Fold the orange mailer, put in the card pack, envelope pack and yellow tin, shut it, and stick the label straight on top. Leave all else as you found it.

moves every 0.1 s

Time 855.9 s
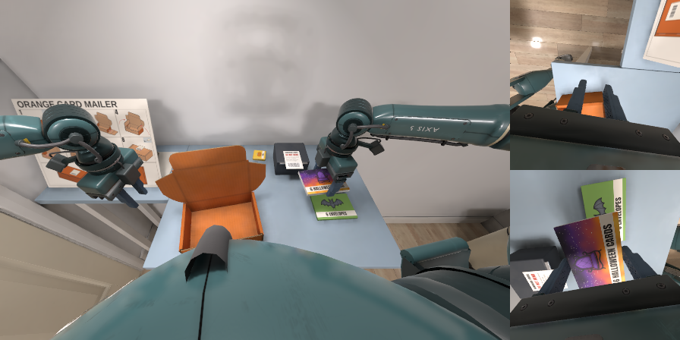C549 R548606326500600501514501401087e615539294 L423601310500600500515500599030e372530257 E489549

R465500457499499500500
R456501467499498500500
R448502476
R445502483500499501500
R444502487e445498538
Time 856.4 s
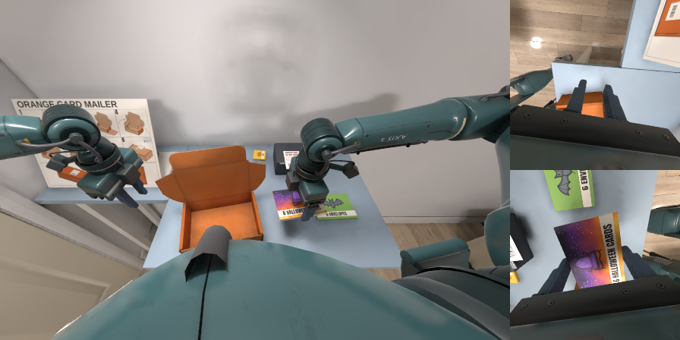C549 R525607309501600500516500401087e599538310 L423601310500600500515500599030e372530257 E489549

R444503488500499501500
R444503488
R443504489501499500500
R443505493501498500500
R443506497e440506509
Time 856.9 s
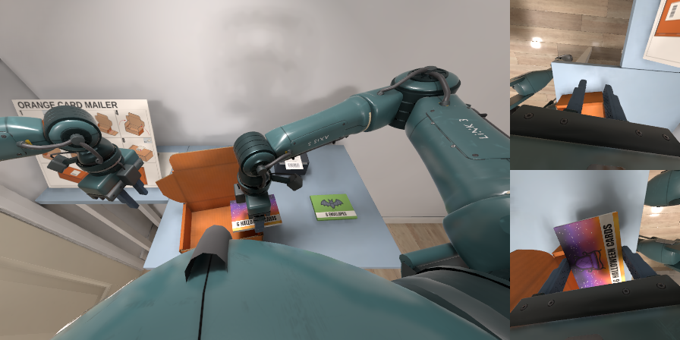C549 R495609304501600500518500402087e566541324 L423601310500600500515500599030e372530257 E489549

R446508500500499501500e445506504
R451510502e453507500
R464517502
R478526502501499501500
R491530503
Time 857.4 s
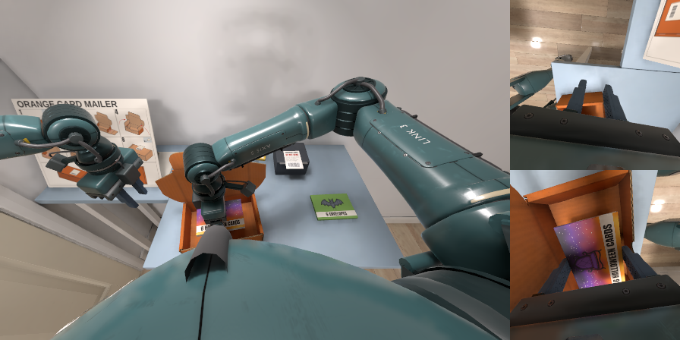C549 R473617303500600500519500402087e544545324 L423601310500600500515500599030e372530257 E489549

R498531502
R501529501
R501526501
R501516501
hold
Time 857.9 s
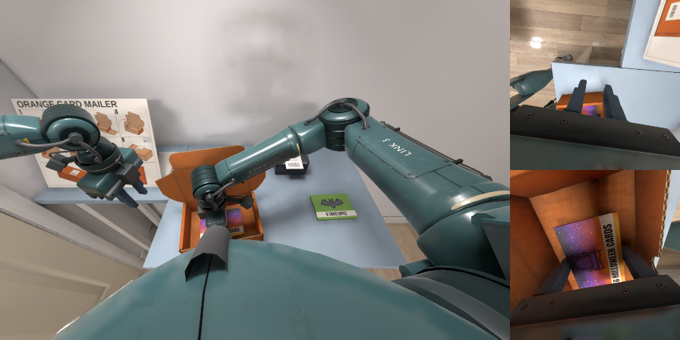C549 R473630304500600500519500402087e542553323 L423601310500600500515500599030e372530257 E489549

hold
hold
R500500500500500500511
hold
hold
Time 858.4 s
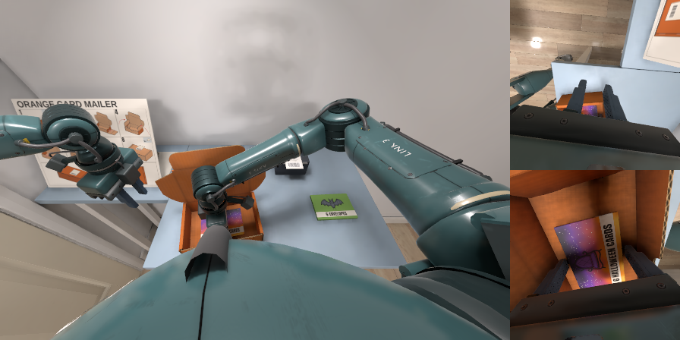C549 R473631304500600500519501402098e542553323 L423601310500600500515500599030e372530257 E489549

hold
R500497500
R500485500
R500471500
R500464500
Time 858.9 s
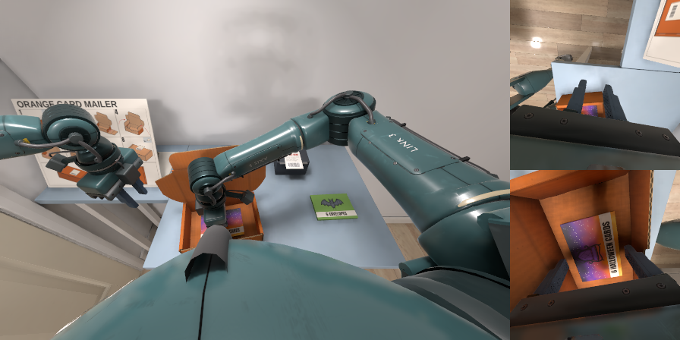C549 R473624304499600500519501402098e543550323 L423601310500600500515500599030e372530257 E489549

R503465499
R520474498499501500500
R539484498499502499500
R550490498499503500500
R552492499500503500512
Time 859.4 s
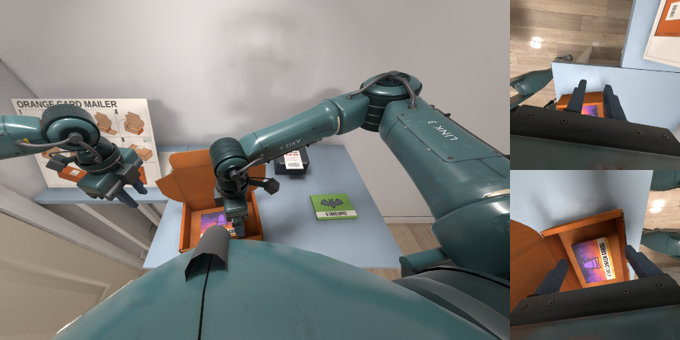C549 R489612303499600500516500401098e557542324 L423601310500600500515500599030e372530257 E489549

R552494502e554489493
R551497506500502499500
R550500510499503499500
R550503512499503499500
R550504514500502500500
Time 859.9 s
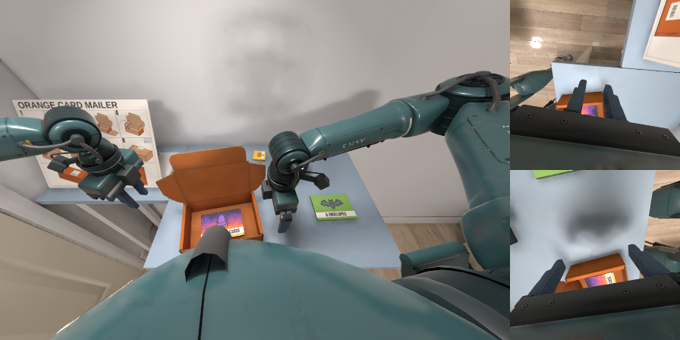C549 R513612307500600500512500401110e586540317 L423602310500600500515500599030e372530257 E489549

R550504514500502500500
R550504514500502499500
R550504515500503499500
R550503514
R550503514500503500500
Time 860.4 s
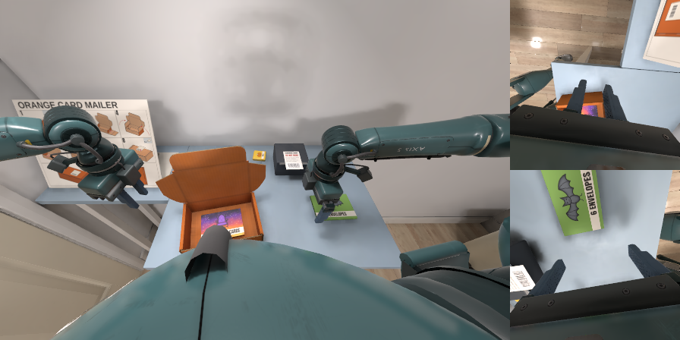C549 R543614316500600500508500400110e611541299 L423602310500600500515500599030e372530257 E489549

R549504514
R547504513499502499500
R540503511499502499500
R531502509500502499500
R517501505
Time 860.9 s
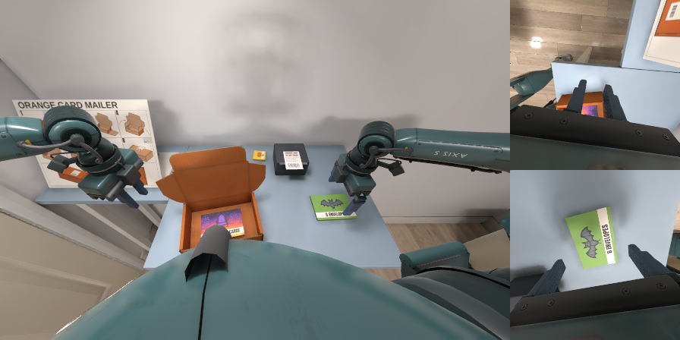C549 R562615322500600500504500400110e623542281 L423602310500600500515500599030e372530257 E489549

R506501502
hold
hold
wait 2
R499500499
hold
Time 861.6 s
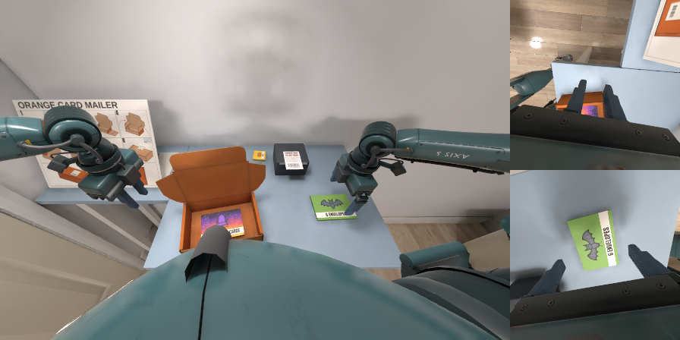C549 R564616322500600500504500400110e624543281 L423602310500600500515500599030e372530257 E489549

hold
hold
R500512499
R500525498
R501530498
R501529499
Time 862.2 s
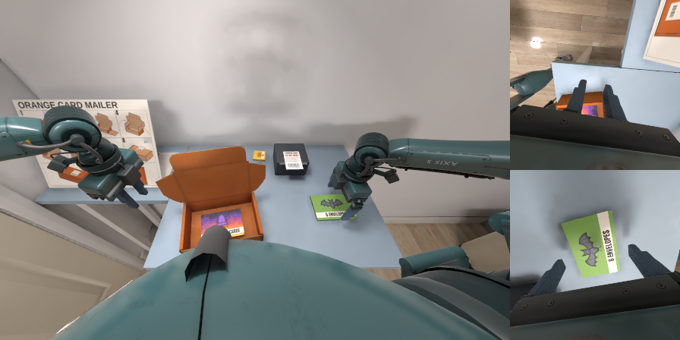C549 R564624321500600500504500400110e623544282 L423602310500600500515500599030e372530257 E489549

R500525499500499501500
R500522499500499500487
R500513500e497501506
Re499498503
hold
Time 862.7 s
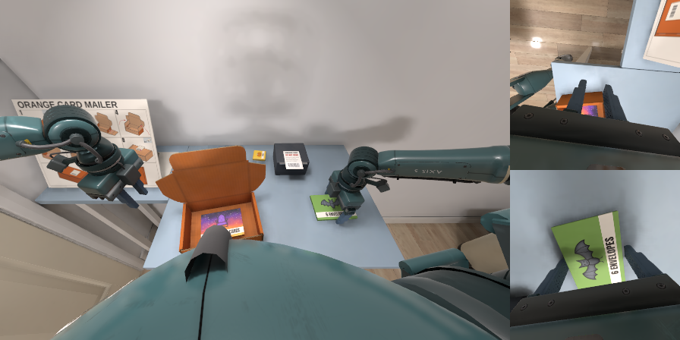C549 R564632321500600500505500400097e621545285 L423601310500600500515500599030e372530257 E489549

hold
R500500500500500500496
hold
R500500500500500500496
hold
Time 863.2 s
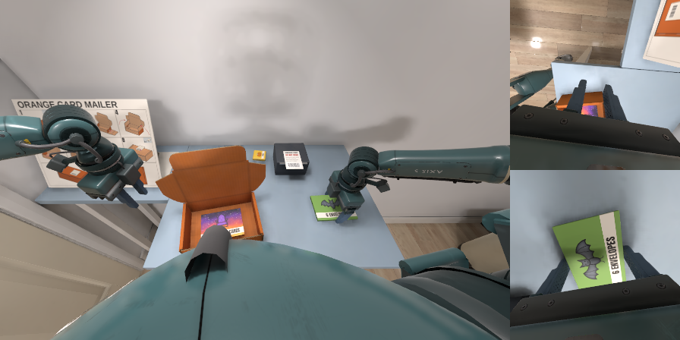C549 R564632321500600500505500400091e621545285 L423601310500600500515500599030e372530257 E489549

R500498499
R499485499500500500496
R494472499
R481473496
R467481492500499500500
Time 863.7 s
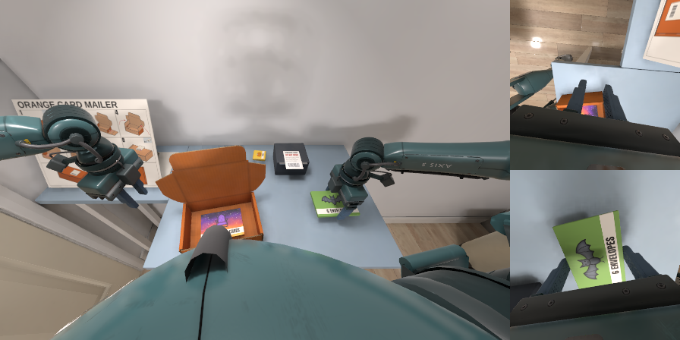C549 R560624320500600500505500400090e621544285 L423601310500600500515500599030e372530257 E489549

R456486489500498500500e481496531
R451489487500497500500e475495537
R449490486500497501500e468496539
R449490486500498501500e463497539
R449490486500498500500e459496538
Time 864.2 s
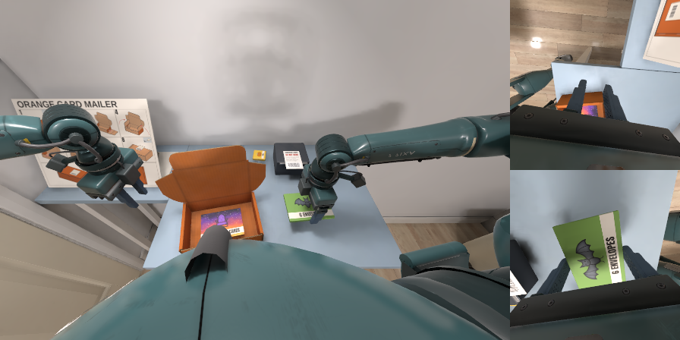C549 R538618314500600500509500400090e607542303 L423601310500600500515500599030e372529257 E489549

R448490486500497500500
R448490486
R448490487500498501500
R449491487500497501500
R449492488e446498519
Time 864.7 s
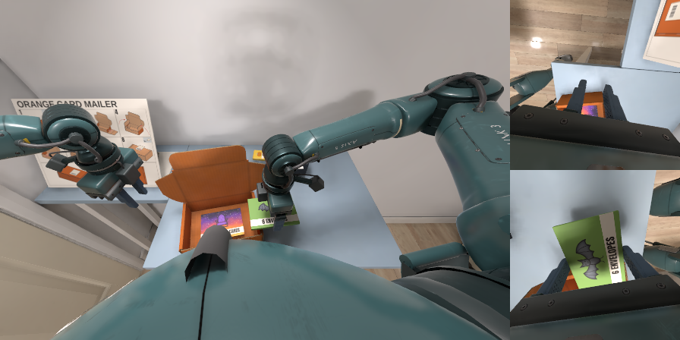C549 R511612306500600500513500401090e580541320 L423601310500600500515500599030e372530257 E489549

R448495491500498500500e444498514
R447498495500497500500e445501510
R447502499e447505506
R450504501501498501500e451505500
R460511502501498501500
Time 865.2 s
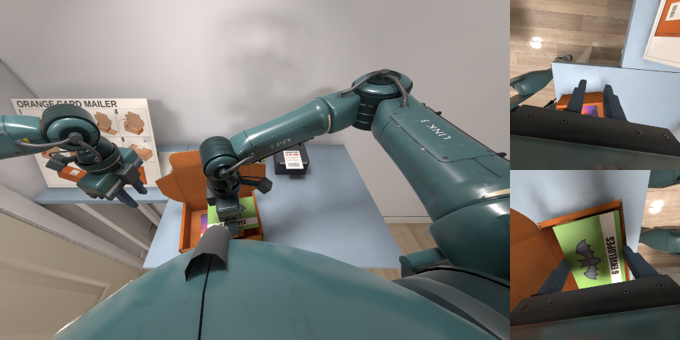C549 R483611303501600499517499401090e551542324 L423601310500600500515500599030e372529257 E489549

R472518502
R486525502500499501500
R495528502
R500528502
R501525501
